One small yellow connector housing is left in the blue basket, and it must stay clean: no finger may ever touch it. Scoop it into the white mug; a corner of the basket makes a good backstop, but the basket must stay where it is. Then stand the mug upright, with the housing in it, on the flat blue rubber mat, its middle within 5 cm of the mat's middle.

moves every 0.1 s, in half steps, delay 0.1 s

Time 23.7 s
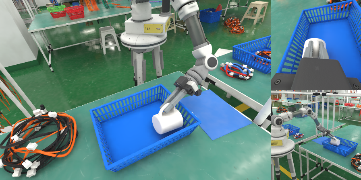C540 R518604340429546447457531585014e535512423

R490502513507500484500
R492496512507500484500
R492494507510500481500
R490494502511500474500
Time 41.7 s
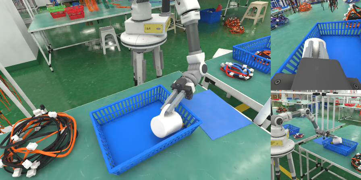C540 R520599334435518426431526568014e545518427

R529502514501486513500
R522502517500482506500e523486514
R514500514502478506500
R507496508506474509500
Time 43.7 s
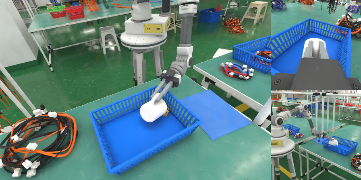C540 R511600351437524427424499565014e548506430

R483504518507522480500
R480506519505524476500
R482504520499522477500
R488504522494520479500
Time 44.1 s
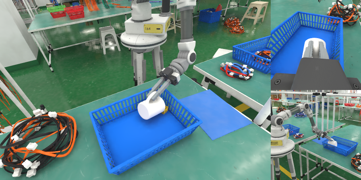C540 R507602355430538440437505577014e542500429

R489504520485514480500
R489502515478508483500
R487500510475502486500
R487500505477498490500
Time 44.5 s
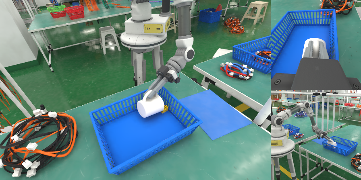C540 R504603359430543443447522582014e540497429

R492500501484496493500
R498500501
hold
hold
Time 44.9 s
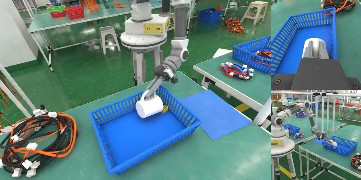C540 R502603360433540437447534578014e540497429

R509494490505504511500
R517490478511506521500
R526492474514504524500
R527494476514504524500
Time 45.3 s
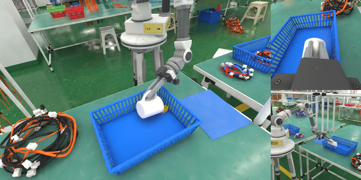C540 R504602358429538441447527581014e542500429

R526498483512504523500
R522500491510504520500
R514502497505502513500
R506504498
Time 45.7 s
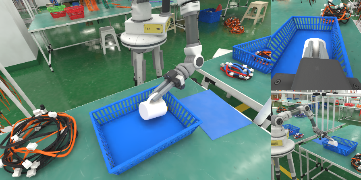C540 R509601354421531447447510584014e545508428

hold
hold
R515502505500502504500
R525502509500504511500
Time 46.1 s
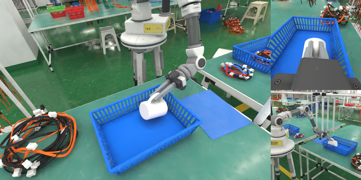C540 R510601354420529447447507584014e546509428

R523502508499502509500
hold
hold
hold
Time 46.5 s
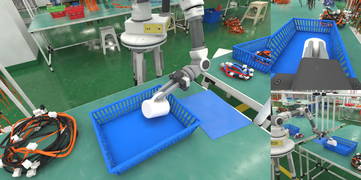C540 R513601355418524448448505585014e548513429

R492506501505496487500
R484508504508492477500
R480510510499488472500
R483510516489488472500e490450508
R486508519482496473500
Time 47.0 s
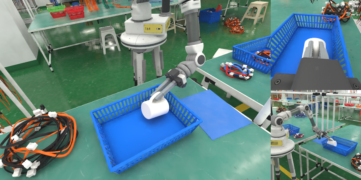C540 R511602355425535445444511582014e545504429

R488508522481506475500
R483508518484508476500
R484512513485504474500
R482514509488500470500
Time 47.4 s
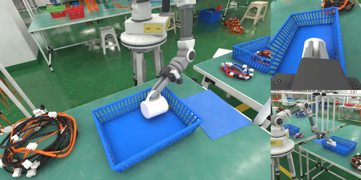C540 R507604359432542440449532580014e543498430

R484514509491498473500
R492510512496506484500
R503504514498518494500
R513500510500526500500
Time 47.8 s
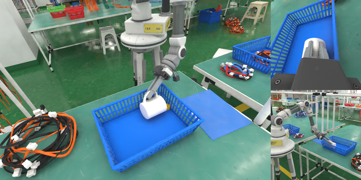C540 R504606362439549438457546578014e538494429

R516498508497530499500
R514498507495532498500
R512496508491532495500
R519496505493530492500
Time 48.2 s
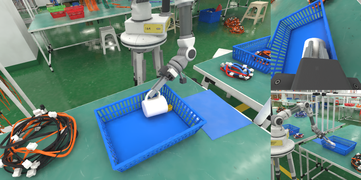C540 R507606364428549451475548584014e540498429

R525498503494524490500
R519498505495512483500
R506494509496500476500
R499492513499500470500
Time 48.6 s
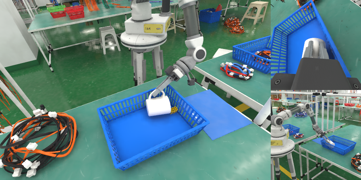C540 R511606365425554462494552585014e539498428

R495494515503506471500
R496496510503508481500
hold
hold
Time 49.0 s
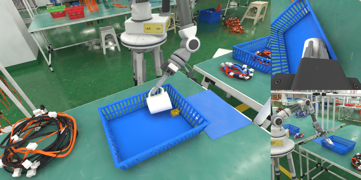C540 R510605368435567464506551586014e531489429

hold
R484494487505496496500
R470490473510492494500
R461488462513488490500
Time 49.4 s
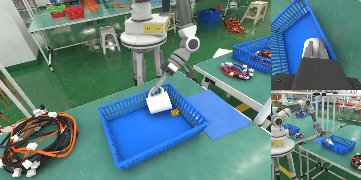C540 R509605367436569465506550586014e530488429

R465492456514482492500
R465490445514476492500
R468492442516472491500
R469492439515470489500
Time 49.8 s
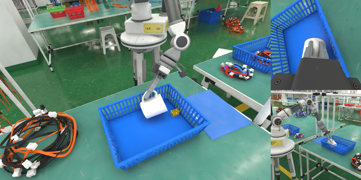C540 R502603357445576465497540592014e518486427

R469492439515470489500
R462494440513472490500
R455496443510478492500
R438500443506486493500
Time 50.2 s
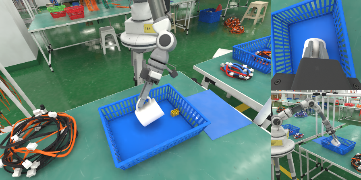C540 R495602345458584465480530593014e504489425

R425500444504494494500
R415502444502500495500
R419500449500500496500
R437500463
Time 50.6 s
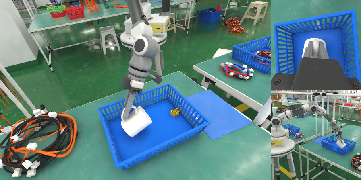C540 R480603333464587466476527593014e490498423

R459498478499500498500
R473498487
R474498489
R471498488
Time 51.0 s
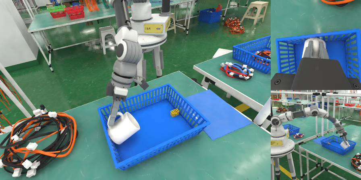C540 R469603327465588466477527594014e484505423

R469498489
R471498488
R474498489
R484500493
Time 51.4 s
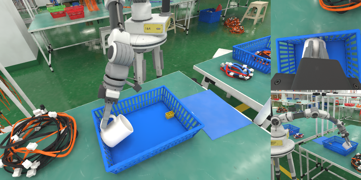C540 R463603324465588466477527593014e482509422

R498498501499500503500
R534494519494498511500
R563490539489496522500e571422499
R581490549488496529500
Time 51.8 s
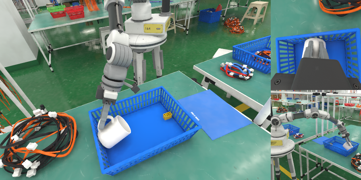C540 R463603325462586465475528593014e483507422

R579490552488498529500
R575494551487498527500
R574494550487498527500
R572498549488498524500
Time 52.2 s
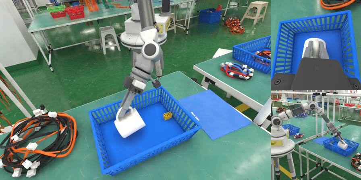C540 R480601335447572455467531589014e506494423

R568502546488498522500
R560506542485498521500
R558508537486498523500
R549506530486498523500
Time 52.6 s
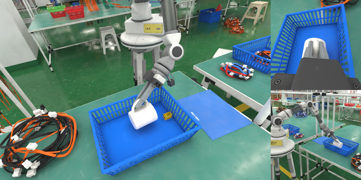C540 R494602345437558448460533585014e524494425

R540506525486498523500
R523504514489498515500
R509500505496500506500
hold
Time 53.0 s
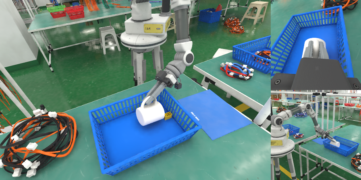C540 R502603350430542442453534581014e536501426

hold
R506504504
R512508508
R516506508
